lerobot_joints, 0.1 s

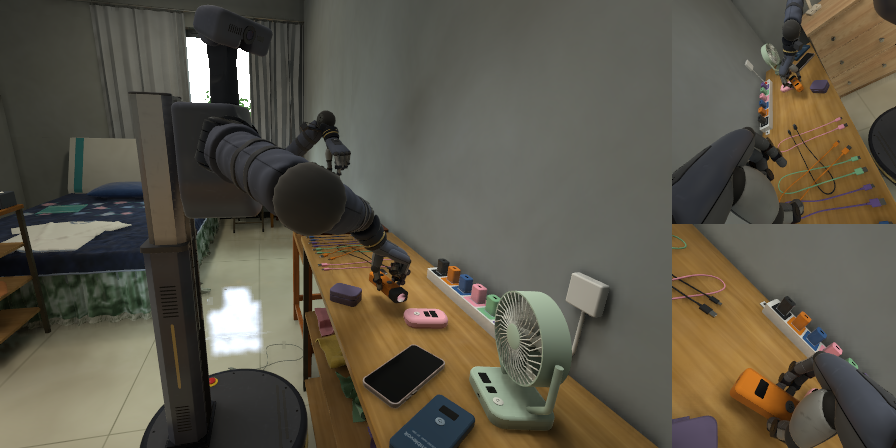R joints 72 69 -100 130 31 -55 69, 440 -226 66, 1 1 -100, 98 21 1, 28, tips 15 25 124, 24 67 125, 6 68 125, -10 43 56, -22 42 51. L joints 36 58 -5 120 102 -99 -26, 400 269 274, 0 0 -100, -29 96 0, 28, tips 15 -17 124, 15 -76 125, 7 -43 74, -10 -40 66, -21 -39 60. Torso joints 677. Base. Camera 139 -950 442, 21 94 -28, 98 -21 3
{"right_j1.pos": 72.1, "right_j2.pos": 69.2, "right_j3.pos": -100.2, "right_j4.pos": 130.4, "right_j5.pos": 30.9, "right_j6.pos": -54.6, "right_j7.pos": 69.4, "right_grip.pos": 29, "right_thumb_x.pos": 15.2, "right_thumb_y.pos": 24.6, "right_thumb_z.pos": 124.2, "right_index_x.pos": 24.3, "right_index_y.pos": 67.3, "right_index_z.pos": 125.3, "right_middle_x.pos": 6.3, "right_middle_y.pos": 68.1, "right_middle_z.pos": 124.7, "right_ring_x.pos": -10.3, "right_ring_y.pos": 42.9, "right_ring_z.pos": 56.1, "right_little_x.pos": -22.2, "right_little_y.pos": 41.8, "right_little_z.pos": 51.1, "left_j1.pos": 35.5, "left_j2.pos": 58.2, "left_j3.pos": -5.2, "left_j4.pos": 120.2, "left_j5.pos": 101.5, "left_j6.pos": -99.0, "left_j7.pos": -25.5, "left_grip.pos": 29, "left_thumb_x.pos": 15.2, "left_thumb_y.pos": -17.1, "left_thumb_z.pos": 124.1, "left_index_x.pos": 14.9, "left_index_y.pos": -76.1, "left_index_z.pos": 125.4, "left_middle_x.pos": 6.5, "left_middle_y.pos": -43.4, "left_middle_z.pos": 73.7, "left_ring_x.pos": -9.9, "left_ring_y.pos": -40.5, "left_ring_z.pos": 66.2, "left_little_x.pos": -21.1, "left_little_y.pos": -39.1, "left_little_z.pos": 59.7, "t1.pos": 677.1, "forward.pos": 0.0, "left.pos": 0.0, "turn_left.pos": 0.0}

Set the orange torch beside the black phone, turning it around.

{"right_j1.pos": 69.9, "right_j2.pos": 71.3, "right_j3.pos": -98.8, "right_j4.pos": 132.1, "right_j5.pos": 27.6, "right_j6.pos": -60.1, "right_j7.pos": 78.0, "right_grip.pos": 14, "right_thumb_x.pos": 18.1, "right_thumb_y.pos": 54.6, "right_thumb_z.pos": 113.5, "right_index_x.pos": 22.0, "right_index_y.pos": 50.8, "right_index_z.pos": 120.3, "right_middle_x.pos": 5.6, "right_middle_y.pos": 54.4, "right_middle_z.pos": 119.6, "right_ring_x.pos": -10.6, "right_ring_y.pos": 42.4, "right_ring_z.pos": 55.9, "right_little_x.pos": -21.9, "right_little_y.pos": 41.9, "right_little_z.pos": 51.1, "left_j1.pos": 35.5, "left_j2.pos": 58.2, "left_j3.pos": -5.2, "left_j4.pos": 120.3, "left_j5.pos": 101.5, "left_j6.pos": -99.0, "left_j7.pos": -25.5, "left_grip.pos": 29, "left_thumb_x.pos": 15.0, "left_thumb_y.pos": -17.1, "left_thumb_z.pos": 124.2, "left_index_x.pos": 14.9, "left_index_y.pos": -75.8, "left_index_z.pos": 125.3, "left_middle_x.pos": 6.5, "left_middle_y.pos": -43.4, "left_middle_z.pos": 73.8, "left_ring_x.pos": -10.0, "left_ring_y.pos": -40.7, "left_ring_z.pos": 65.8, "left_little_x.pos": -20.8, "left_little_y.pos": -39.1, "left_little_z.pos": 59.8, "t1.pos": 677.2, "forward.pos": 0.0, "left.pos": 0.0, "turn_left.pos": 0.0}
